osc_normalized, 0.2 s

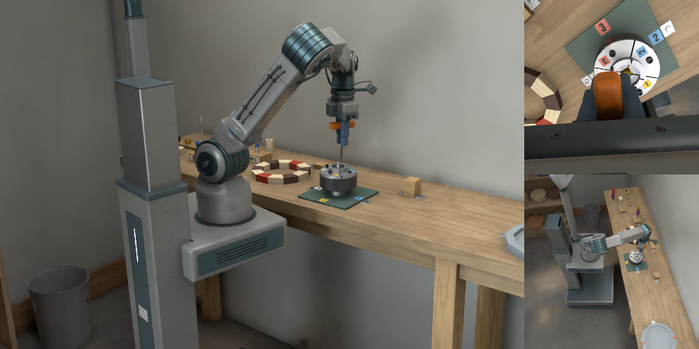R 450 -40 159, -1 1 -100, -32 -95 -1, 17. Base. Camera -892 -1448 720, 57 76 -32, 79 -61 -4

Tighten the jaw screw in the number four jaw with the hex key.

[-0.029, 0.025, 0.001, 0.001, -0.004, 0.640, 1.00, 0.000, 0.000, 0.000]
